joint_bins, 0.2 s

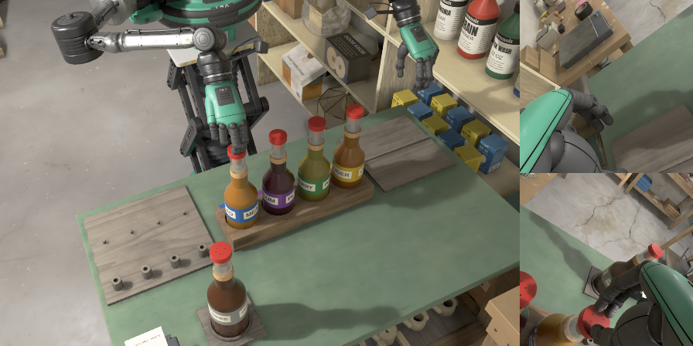R joints 97 42 -85 94 62 -80 60, 585 -161 295, 0 -1 -100, 99 -14 0, 14, tips 15 32 125, 23 61 125, 7 61 126, -10 40 66, -21 39 59. L joints 98 76 -91 107 -109 64 -140, 521 341 257, 0 -1 -100, -100 -7 0, 53, tips 15 -13 124, 24 -80 126, 7 -81 125, -10 -40 66, -22 -40 59. Torso joints 343. Base. Camera 1367 -437 1043, -65 27 -71, 41 91 -3

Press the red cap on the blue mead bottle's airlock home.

125 128 127 128 125 131 129 36 128 128 128 128 128 128 128 128 128 128 128 128 128 128 128 128 127 128 127 128 128 128 140 128 128 128 128 128 128 128 128 128 128 128 128 128 128 128 128 128 128 128
